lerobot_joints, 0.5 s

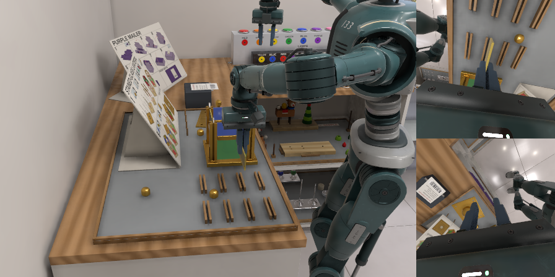R joints 122 71 -108 115 -75 97 -46, 382 -326 285, 0 0 -100, -100 1 0, 32. L joints 107 63 -121 125 -93 73 -9, 364 257 129, 0 0 -100, 94 35 0, 3. Torso joints 486. Base. Camera 206 1215 665, 23 -86 -46, -97 -25 -1
{"right_j1.pos": 122.3, "right_j2.pos": 71.2, "right_j3.pos": -107.7, "right_j4.pos": 115.2, "right_j5.pos": -75.2, "right_j6.pos": 97.3, "right_j7.pos": -46.3, "right_grip.pos": 29, "left_j1.pos": 106.8, "left_j2.pos": 62.5, "left_j3.pos": -120.8, "left_j4.pos": 124.5, "left_j5.pos": -92.5, "left_j6.pos": 72.5, "left_j7.pos": -9.5, "left_grip.pos": 3, "t1.pos": 485.6, "forward.pos": 0.0, "left.pos": 0.0, "turn_left.pos": 0.0}

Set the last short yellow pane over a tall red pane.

{"right_j1.pos": 122.3, "right_j2.pos": 71.2, "right_j3.pos": -107.7, "right_j4.pos": 115.2, "right_j5.pos": -75.2, "right_j6.pos": 97.3, "right_j7.pos": -46.3, "right_grip.pos": 29, "left_j1.pos": 110.4, "left_j2.pos": 62.6, "left_j3.pos": -117.6, "left_j4.pos": 125.4, "left_j5.pos": -87.8, "left_j6.pos": 76.9, "left_j7.pos": -9.4, "left_grip.pos": 0, "t1.pos": 485.7, "forward.pos": 0.0, "left.pos": 0.0, "turn_left.pos": 0.0}
